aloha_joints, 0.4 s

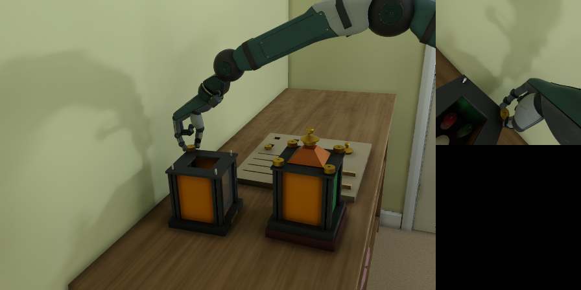R joints 42 62 53 29 0, 641 -504 954, 0 0 -100, 74 -67 0, 2, tips 3 34 124, 25 58 126, 7 44 70. Torso joints 662. Base. Camera 910 433 1353, -32 -87 -38, -93 37 -6
[0.734, 1.075, 0.920, 0.500, 0.001, 0.02, 0.003, 0.034, 0.124, 0.025, 0.058, 0.126, 0.007, 0.044, 0.070, 0.662, 0.000, 0.000, 0.000]

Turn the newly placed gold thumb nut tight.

[0.736, 1.074, 0.922, 0.500, 0.001, 0.00, 0.020, 0.048, 0.119, 0.019, 0.045, 0.120, 0.007, 0.044, 0.069, 0.662, 0.000, 0.000, 0.000]
